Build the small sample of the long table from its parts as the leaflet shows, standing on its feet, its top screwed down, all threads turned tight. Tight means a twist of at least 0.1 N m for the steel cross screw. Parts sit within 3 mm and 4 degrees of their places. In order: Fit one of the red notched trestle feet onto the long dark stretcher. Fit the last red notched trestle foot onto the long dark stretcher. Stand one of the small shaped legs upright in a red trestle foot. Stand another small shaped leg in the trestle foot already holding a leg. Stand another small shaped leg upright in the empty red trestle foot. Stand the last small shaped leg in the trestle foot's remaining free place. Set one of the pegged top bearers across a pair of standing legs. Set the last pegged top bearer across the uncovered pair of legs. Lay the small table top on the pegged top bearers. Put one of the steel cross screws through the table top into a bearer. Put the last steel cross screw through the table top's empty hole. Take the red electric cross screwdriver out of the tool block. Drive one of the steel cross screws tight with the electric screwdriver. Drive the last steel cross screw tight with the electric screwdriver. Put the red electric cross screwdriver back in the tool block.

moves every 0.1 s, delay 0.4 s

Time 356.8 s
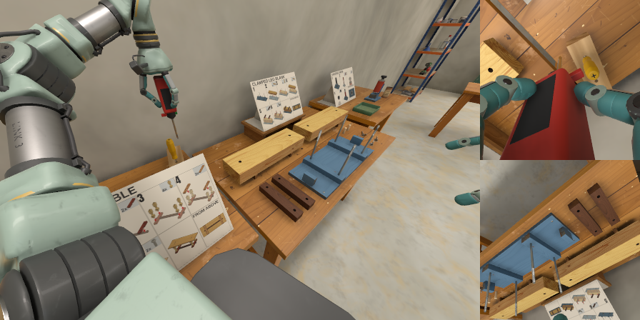C540 R614555301481592535417466544142t500418647i571541646m429541647e626505210 L440548382502600497411501455040t500522645i526483646m475483646e404517325 E532540

Lt502485493
Lt502485493
Lt502485493
Lt502485493
Lt502485493
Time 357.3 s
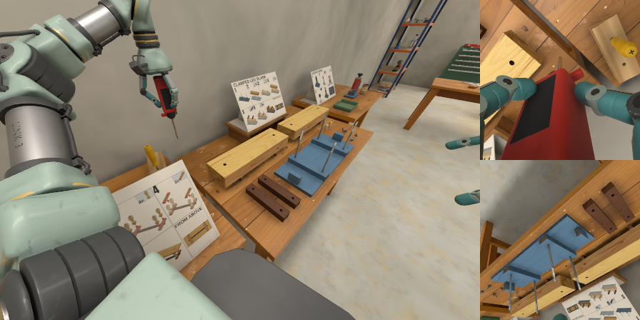C540 R614555301481592535417466544142t500418647i571541646m429541647e626505209 L440548382502600497411501455040t500522645i526483646m475483646e405517327 E532540

Lt502485493
Lt502485493i462512479
Lt502485493
Lt502485493i463512480
Lt502485493
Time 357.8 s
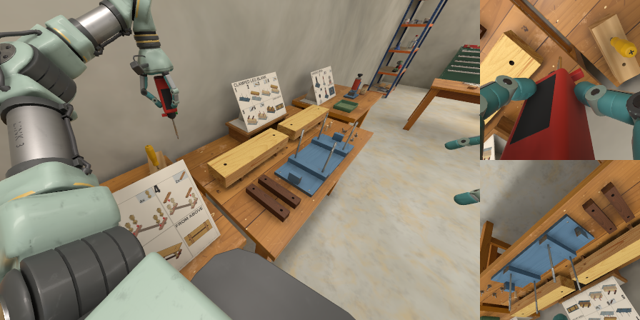C540 R614555302481592535417466545142t500418647i571541646m429541647e626505210 L440548383503600497411501455040t500522645i526483646m475483646e406517328 E532540

Lt502485493
Lt502485493
Lt502485493
L499498498t502485493
L495501500t502485493
L488506503500499500500t502485493
L478513508500498500500t502485493
